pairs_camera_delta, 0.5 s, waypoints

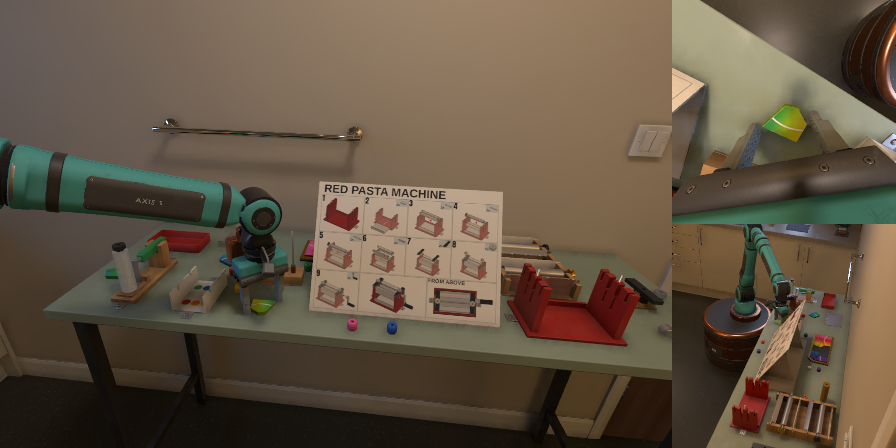R -167 178 785, -3 91 40, -80 22 -55, 69. Base. Camera 1343, 3 -91 -41

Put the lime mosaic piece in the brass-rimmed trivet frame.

position x=-3 y=-29 z=-21 rotation rx=+1.1 ry=+5.5 rz=+0.3 | base forward=+0 left=+0 turn_left=+0.0
